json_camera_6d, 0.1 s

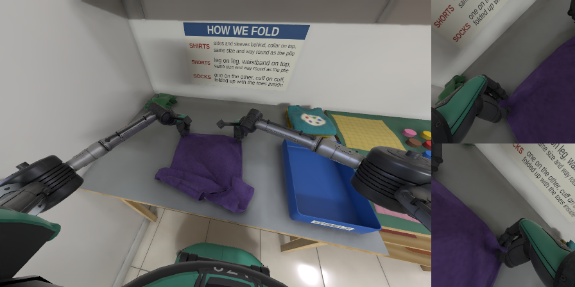R 104 -25 695, 2 66 75, -4 -75 66, 13, tips 15 29 125, 21 55 126, 4 59 125, -13 55 122, -28 57 109. L -153 -54 725, 2 66 75, -31 72 -63, 12, tips 15 -30 125, 21 -59 125, 4 -55 126, -13 -56 122, -28 -57 109. Base. Head 9 43. Camera 527, -2 -65 -76
{"right": {"position": [0.104, -0.025, 0.695], "rotation": [-0.999, 0.037, -0.011, -0.035, -0.750, 0.660], "gripper": 0.013, "thumb": [0.015, 0.029, 0.125], "index": [0.021, 0.055, 0.126], "middle": [0.004, 0.059, 0.125], "ring": [-0.013, 0.055, 0.122], "little": [-0.028, 0.057, 0.109]}, "left": {"position": [-0.153, -0.054, 0.725], "rotation": [0.950, 0.221, -0.219, -0.311, 0.715, -0.626], "gripper": 0.012, "thumb": [0.015, -0.030, 0.125], "index": [0.021, -0.059, 0.125], "middle": [0.004, -0.055, 0.126], "ring": [-0.013, -0.056, 0.122], "little": [-0.028, -0.057, 0.109]}, "base": [0.000, 0.000, 0.000], "head": [0.151, 0.751]}

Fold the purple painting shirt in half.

{"right": {"position": [0.105, -0.024, 0.698], "rotation": [-0.999, 0.040, -0.010, -0.037, -0.753, 0.657], "gripper": 0.003, "thumb": [0.015, 0.035, 0.125], "index": [0.021, 0.049, 0.125], "middle": [0.004, 0.054, 0.125], "ring": [-0.013, 0.049, 0.122], "little": [-0.028, 0.052, 0.109]}, "left": {"position": [-0.154, -0.052, 0.729], "rotation": [0.950, 0.221, -0.220, -0.311, 0.715, -0.627], "gripper": 0.000, "thumb": [0.015, -0.038, 0.124], "index": [0.021, -0.054, 0.125], "middle": [0.004, -0.049, 0.126], "ring": [-0.013, -0.051, 0.122], "little": [-0.028, -0.052, 0.109]}, "base": [0.000, 0.000, 0.000], "head": [0.149, 0.750]}
